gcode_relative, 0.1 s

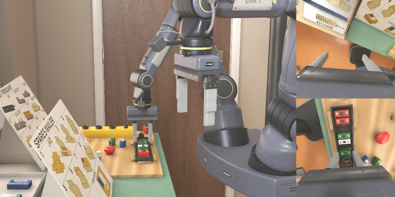R 319 -305 57, 0 0 -100, 95 -30 0, 43. L 449 369 318, 0 0 -100, 0 -100 0, 110. Base. Camera 841 1131 523, -35 -92 -20, -93 36 0

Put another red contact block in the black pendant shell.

T1 G91 G1 X-2.8 Y-6.1 Z2.4 A0.0 B0.0 C-2.2 S42.7
